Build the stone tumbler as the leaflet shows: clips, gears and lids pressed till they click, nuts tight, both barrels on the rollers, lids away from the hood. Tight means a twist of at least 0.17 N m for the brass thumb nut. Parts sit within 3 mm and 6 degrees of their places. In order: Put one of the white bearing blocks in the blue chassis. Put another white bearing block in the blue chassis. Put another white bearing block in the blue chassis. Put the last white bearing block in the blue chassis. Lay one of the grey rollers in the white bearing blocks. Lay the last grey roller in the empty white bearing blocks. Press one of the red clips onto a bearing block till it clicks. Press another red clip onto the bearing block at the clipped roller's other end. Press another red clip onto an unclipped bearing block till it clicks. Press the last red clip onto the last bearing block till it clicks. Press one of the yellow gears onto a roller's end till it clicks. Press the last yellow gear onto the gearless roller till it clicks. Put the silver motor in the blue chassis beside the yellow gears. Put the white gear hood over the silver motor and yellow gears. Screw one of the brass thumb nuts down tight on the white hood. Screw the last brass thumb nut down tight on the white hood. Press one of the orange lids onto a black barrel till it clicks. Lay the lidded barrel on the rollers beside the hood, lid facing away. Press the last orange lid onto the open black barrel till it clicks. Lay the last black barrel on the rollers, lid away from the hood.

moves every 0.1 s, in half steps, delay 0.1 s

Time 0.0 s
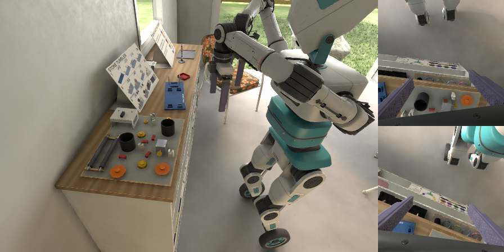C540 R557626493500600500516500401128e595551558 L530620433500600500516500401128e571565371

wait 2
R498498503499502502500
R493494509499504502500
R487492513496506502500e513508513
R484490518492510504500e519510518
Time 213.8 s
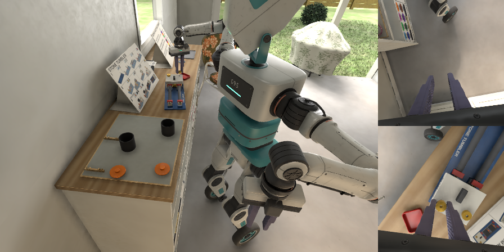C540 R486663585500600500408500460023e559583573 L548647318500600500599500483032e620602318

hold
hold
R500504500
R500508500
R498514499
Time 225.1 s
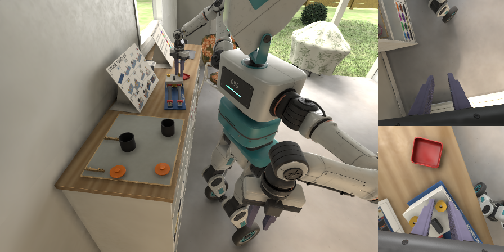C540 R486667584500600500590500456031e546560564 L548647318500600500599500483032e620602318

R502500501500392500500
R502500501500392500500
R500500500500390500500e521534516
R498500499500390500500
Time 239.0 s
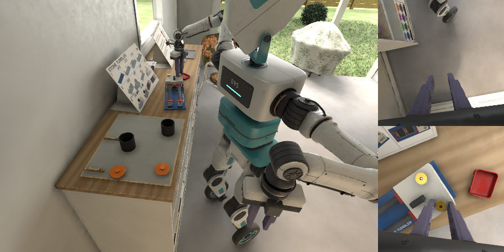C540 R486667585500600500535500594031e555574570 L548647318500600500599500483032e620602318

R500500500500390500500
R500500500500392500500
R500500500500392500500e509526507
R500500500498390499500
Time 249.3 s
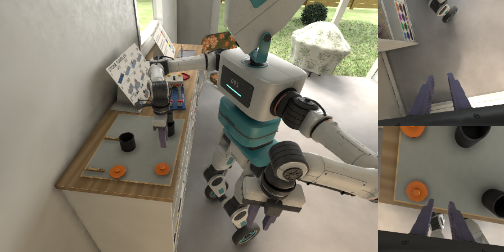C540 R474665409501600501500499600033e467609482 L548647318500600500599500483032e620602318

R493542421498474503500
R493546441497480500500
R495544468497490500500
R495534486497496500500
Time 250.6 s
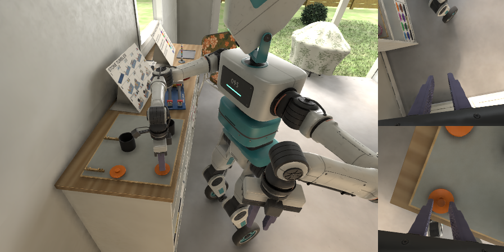C540 R473680395500600500485500599036e471615470 L548647318500600500599500483032e620602318

R500524500
hold
hold
R500500500499500502464
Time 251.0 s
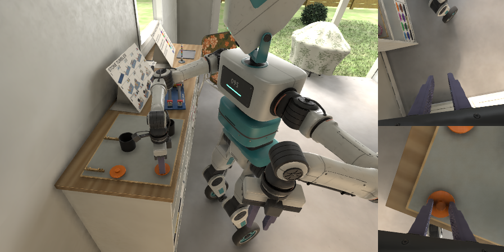C540 R473683395500600500485500599036e471616470 L548647318500600500599500483032e620602318

R500500500
hold
hold
hold
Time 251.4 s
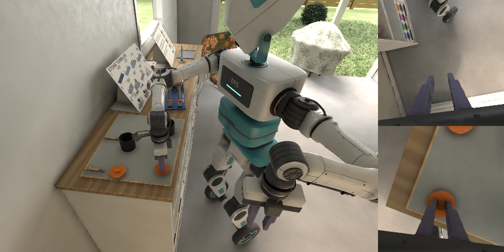C540 R473683395500600500485500599020e471616471 L548647318500600500599500483032e620602318

hold
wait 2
R499482504500496500500
R501462511500492500500
R502448527501484498500
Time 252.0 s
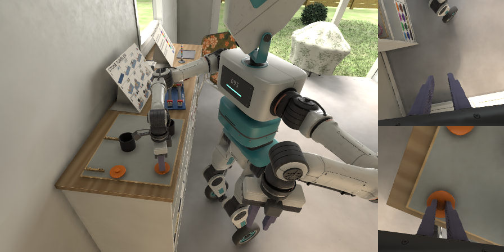C540 R473679396499600499482501598019e470614472 L548647318500600500599500483032e620602318

R502444542501476498500
R502448560500470500500
R502460572501466498500
R501468580503464500500
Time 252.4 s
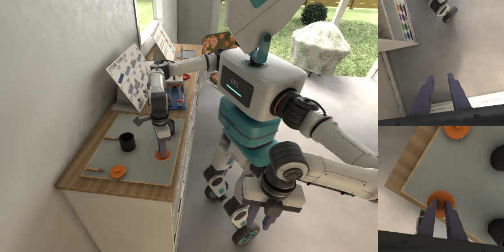C540 R473668409500600499461501592019e466610484 L548647318500600500599500483032e620602318

R503474584503462500500
R505480585501462498500
R504484586501464498500
R504488586501464498500
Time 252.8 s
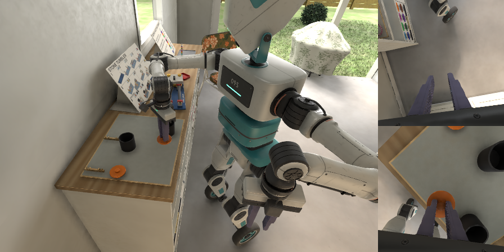C540 R474663427499600499437500578019e464608501 L548647318500600500599500483032e620602318

R504492586501464498500
R502494585503464500500
R502494585503464500500
R503500578501466498500
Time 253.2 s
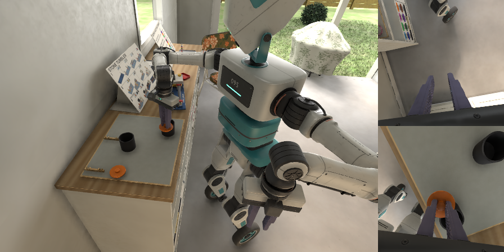C540 R475662446499600500418500557019e467608520 L548647318500600500599500483032e620602318

R503506568501466498500
R502512547503470500500
R502514524503478500500
R500510510
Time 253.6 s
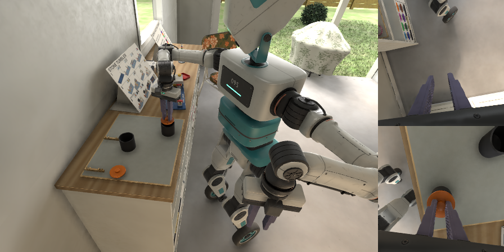C540 R475664457500600500407500538019e471609531 L548647318500600500599500483032e620602318

R500504503500498500500
hold
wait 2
R500502500
R500506500
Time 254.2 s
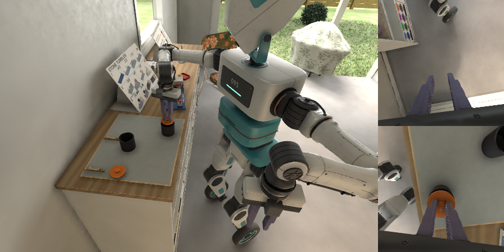C540 R475664457500600500407500537019e471609531 L548647318500600500599500483032e620602318

R499512502
R499518502
R500518500497500500500
R500514500
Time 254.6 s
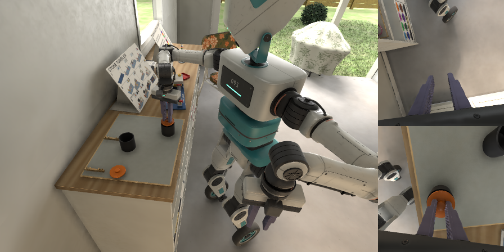C540 R475668457500600500407500537019e471610532 L548647318500600500599500483032e620602318

R500508500
hold
hold
R500510500
R500514500
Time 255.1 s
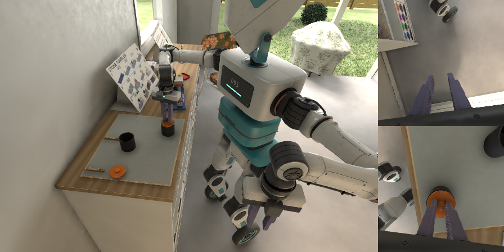C540 R475668457499600499407500537019e472611532 L549647318500600500599500483032e620602318

R500522500
R500528500
R500530500
R499532502501500498500
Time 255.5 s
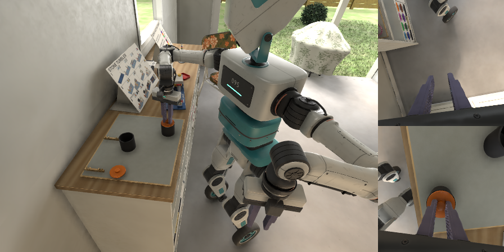C540 R475669457499600499407499537020e472611532 L549647318500600500599500483032e620602318

R500526503
R500520503
R499510502
R499498502
R500492500
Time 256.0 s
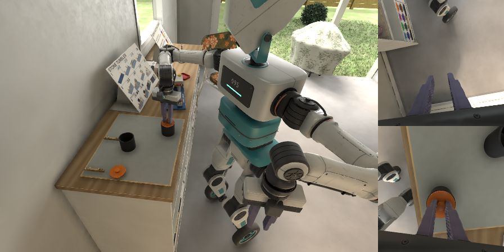C540 R475669457500600499407500537020e471611532 L549647318500600500599500483032e620602318

R500486500
R500488500
hold
hold
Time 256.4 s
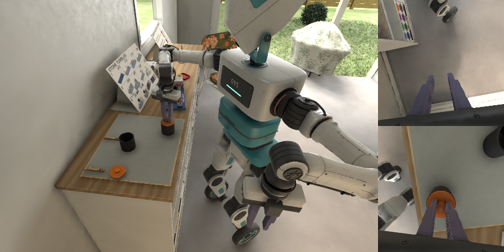C540 R475667457500600499407500537020e471610532 L548647318500600500599500483032e620602318

R500506500
R500514500500500500511
hold
hold
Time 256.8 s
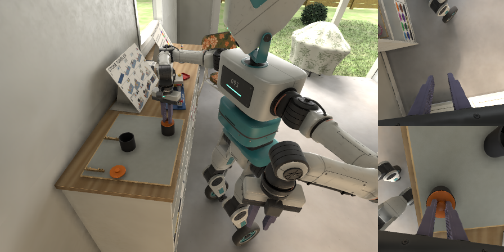C540 R475669457500600499407500537028e471611532 L548647318500600500599500483032e620602318

hold
hold
R500488500497498500500
R502476501492498501509
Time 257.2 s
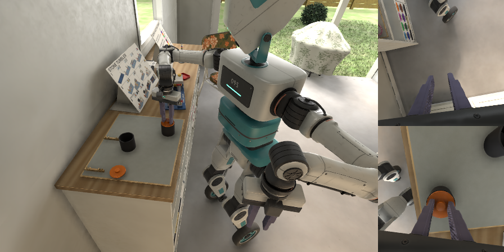C540 R475668457500600498407500536031e472611533 L548647318500600500599500483032e620602318

R501472506484496505500
R500474510477494507507
R500480513472492506500
R502488517469492507508
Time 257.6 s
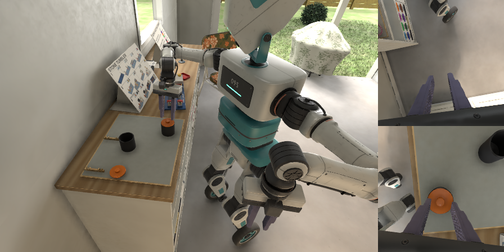C540 R475662459496598482405502532047e479609545 L548647318500600500599500483032e620602318

R504494518469492507500
R502498520469492507508
R501504518467490507500
R502510517467490507508
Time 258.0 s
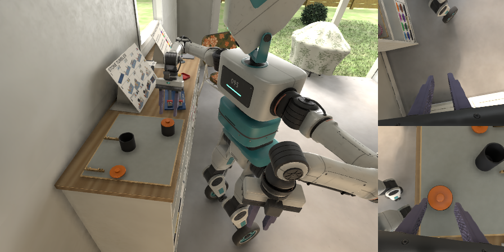C540 R475662463492591459403503525063e498606564 L548647318500600500599500483032e620602318

R503514515468492508500
R501516511468492508507e588476543
R501518508467492507500
R499518507467492507508
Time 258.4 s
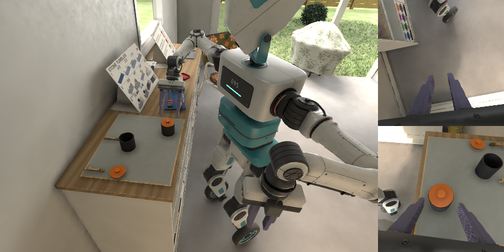C540 R476665466491577437402503518078e517600574 L548647318500600500599500483032e620603318

R502520504468492508500
R500520503470492509504
R499518502475494509500
R497514500482496506500
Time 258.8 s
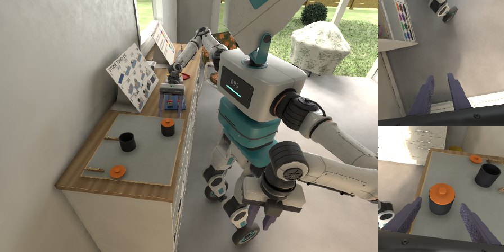C540 R476669467490561421401501513090e524599576 L548647318500600500599500483032e620602318

R500506500490496503500
hold
R500500500
R500502500500500500500
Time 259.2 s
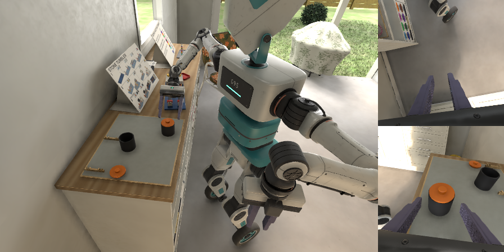C540 R476670467491558419401500511090e524600576 L548647318500600500599500483032e620602318

hold
hold
R501510486
R499520472
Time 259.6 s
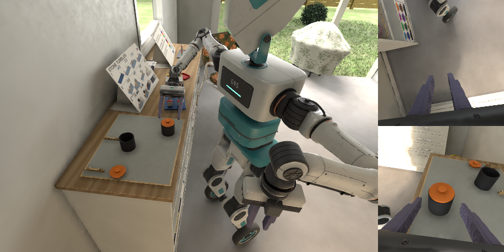C540 R476671466491557419401500511090e523601575 L548647318500600500599500483032e620602318

R495528461
R493532457
R497528462
R496520472
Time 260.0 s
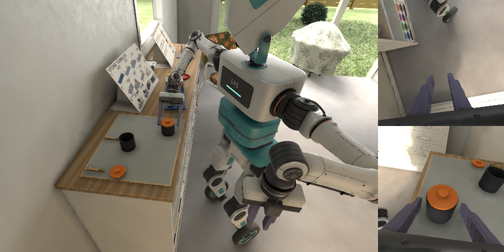C540 R475677457491557419401500511090e511604572 L548647318500600500599500483032e620602318

R497510485
hold
hold
R502500501500500500460
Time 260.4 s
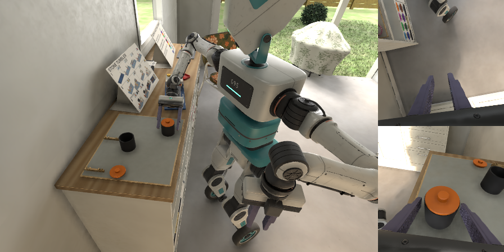C540 R475679455491557419401500511090e509605570 L548647318500600500599500483032e620602318

R502500501500500500460
R500500500500500500460
hold
hold
R500500500500500500460
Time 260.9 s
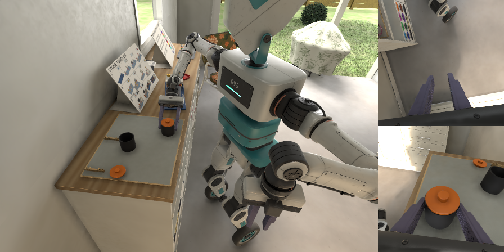C540 R475679455491557419401500511066e509605570 L548647318500600500599500483032e620602318

R500500500500500500490
R500500500500500500490
R500500500500500500490
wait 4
R499484504503500500500
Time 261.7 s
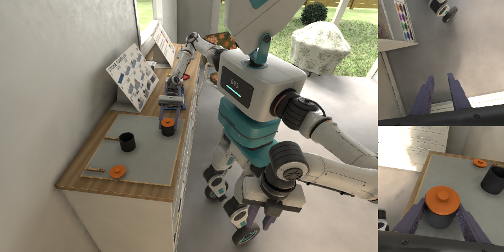C540 R475679455491557419401500511068e509605570 L548647318500600500599500483032e620602318

R501466511507500501500
R502456524514498501500
R503452538523496500500
R503456555530496498500
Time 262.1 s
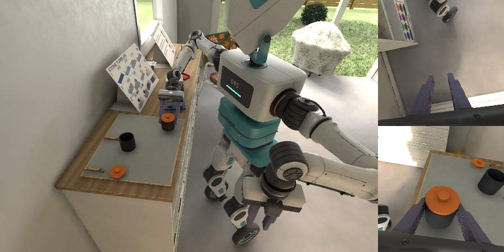C540 R475670460492566425400499510068e515602573 L548647318500600500599500483032e620602318

R501464567534498499500
R504474574536498500500
R504480579536496500500
R505484582535496497500e518502506
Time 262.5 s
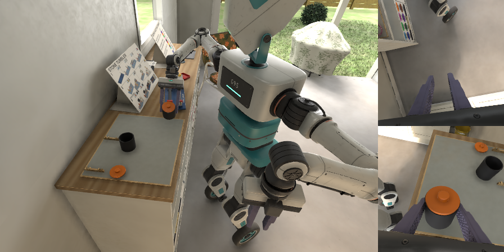C540 R476664476493583445400497508068e522599575 L548647318500600500599500483032e620602318

R505486582535496497500
R503490584537496498500
R505494585537496498500
R505494585537496498500
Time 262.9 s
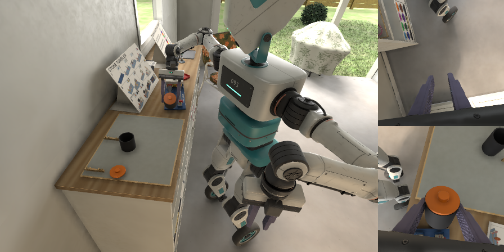C540 R476661495495595469400496504068e525599576 L548647318500600500599500483032e620602318

R505494585537496498500
R504496586537496498500
R504498586537496498500
R505500588537496498500
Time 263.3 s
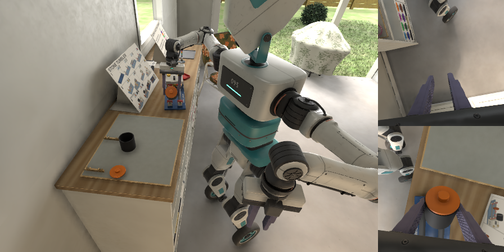C540 R477660514496600496400496501068e526597576 L548647318500600500599500483032e620602318

R505500588537496498500
R505500585537496498500
R505502585537496498500e503498500
R504506586537496498500
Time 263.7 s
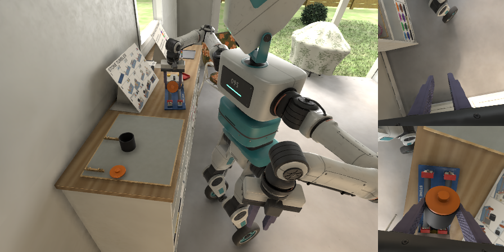C540 R478660533496597523400497497068e527596576 L548647318500600500599500483032e620602318

R503510584537498498500
R504514574537496498500
R502518562534496499500
R501520541528498499500
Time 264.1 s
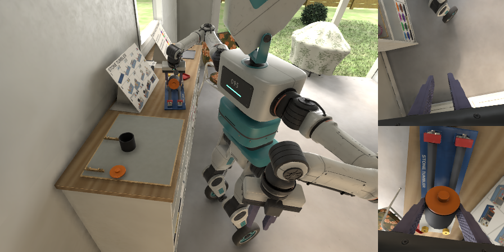C540 R478663549496587548400499494068e527593576 L548647318500600500599500483032e620602318

R503518522521498499500
R501510508513498500500
R502504501
hold
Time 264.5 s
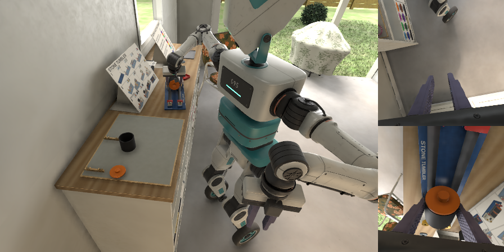C540 R479666552496582557400499493068e522594575 L548647318500600500599500483032e620602318

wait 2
R500502500
R500508500
R500516500501500498500
R500520500
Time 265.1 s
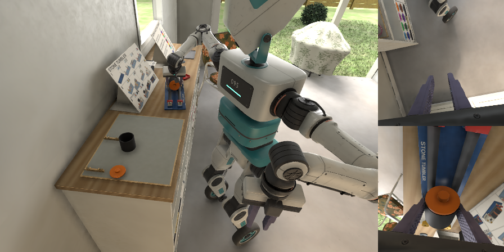C540 R479667552496582557400500493068e521595575 L548647318500600500599500483032e620602318

R500522500
R502518501
R500510500
hold
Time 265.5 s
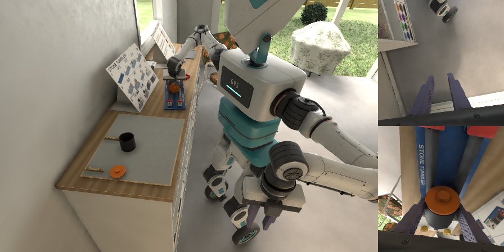C540 R479671553496582558400500493068e520595574 L548647318500600500599500483032e620602318

hold
R500500500500500500514
hold
hold
hold
